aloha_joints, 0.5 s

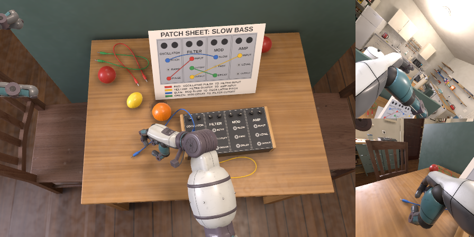R joints 80 21 -43 82 85 -77 -18, 749 46 64, -36 26 -89, 42 90 10, 12, tips 24 35 134, 26 81 135, 9 55 93. L joints 99 33 -9 129 35 -97 106, 679 205 701, 70 -70 -16, -71 -69 -13, 119, tips 21 13 152, 30 -130 154, 6 -130 154. Torso joints 369. Base. Camera 535 -169 1154, 32 15 -94, 42 -91 0
[1.734, 0.580, -0.155, 2.259, 0.612, -1.686, 1.854, 1.00, 0.021, 0.013, 0.152, 0.030, -0.130, 0.154, 0.006, -0.130, 0.154, 1.396, 0.373, -0.749, 1.434, 1.489, -1.351, -0.322, 0.10, 0.024, 0.035, 0.134, 0.026, 0.081, 0.135, 0.009, 0.055, 0.093, 0.369, 0.000, 0.000, 0.000]

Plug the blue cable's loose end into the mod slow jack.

[1.733, 0.581, -0.154, 2.259, 0.613, -1.685, 1.853, 1.00, 0.021, 0.013, 0.152, 0.030, -0.130, 0.154, 0.006, -0.130, 0.154, 1.365, 0.317, -0.754, 1.339, 1.529, -1.371, -0.169, 0.10, 0.024, 0.035, 0.134, 0.026, 0.080, 0.135, 0.009, 0.055, 0.093, 0.369, 0.000, 0.000, 0.000]
